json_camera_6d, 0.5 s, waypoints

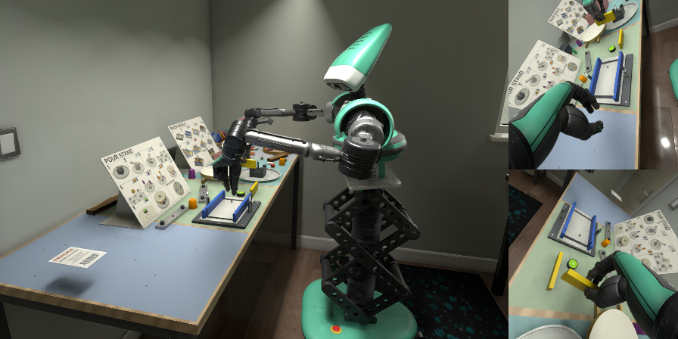R -45 -43 1559, 1 96 29, -51 25 -82, 7, tips 15 33 124, 24 55 125, 6 55 125, -10 42 56, -22 42 51. L -70 61 1091, 1 96 29, 36 27 -89, 22, tips 15 -28 125, 23 -66 125, 6 -65 126, -10 -40 66, -21 -39 60. Base. Camera 546, 0 -96 -29
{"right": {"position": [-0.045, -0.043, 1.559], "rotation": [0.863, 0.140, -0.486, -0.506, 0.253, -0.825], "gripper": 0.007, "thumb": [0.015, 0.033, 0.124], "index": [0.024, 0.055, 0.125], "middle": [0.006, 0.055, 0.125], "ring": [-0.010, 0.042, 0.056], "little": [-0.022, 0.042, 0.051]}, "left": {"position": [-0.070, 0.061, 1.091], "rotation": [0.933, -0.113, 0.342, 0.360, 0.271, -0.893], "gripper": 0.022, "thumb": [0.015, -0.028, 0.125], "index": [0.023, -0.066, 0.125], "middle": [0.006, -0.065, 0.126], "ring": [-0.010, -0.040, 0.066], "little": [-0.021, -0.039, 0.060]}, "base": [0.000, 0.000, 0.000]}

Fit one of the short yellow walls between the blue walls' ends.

{"right": {"position": [-0.075, 0.030, 1.388], "rotation": [0.963, 0.075, -0.258, -0.269, 0.275, -0.923], "gripper": 0.000, "thumb": [0.016, 0.047, 0.120], "index": [0.022, 0.048, 0.123], "middle": [0.006, 0.047, 0.121], "ring": [-0.010, 0.043, 0.056], "little": [-0.021, 0.042, 0.051]}, "left": {"position": [-0.070, 0.061, 1.091], "rotation": [0.933, -0.114, 0.342, 0.360, 0.272, -0.892], "gripper": 0.023, "thumb": [0.015, -0.028, 0.125], "index": [0.023, -0.066, 0.126], "middle": [0.006, -0.065, 0.126], "ring": [-0.010, -0.040, 0.065], "little": [-0.021, -0.039, 0.060]}, "base": [0.000, 0.000, 0.000]}
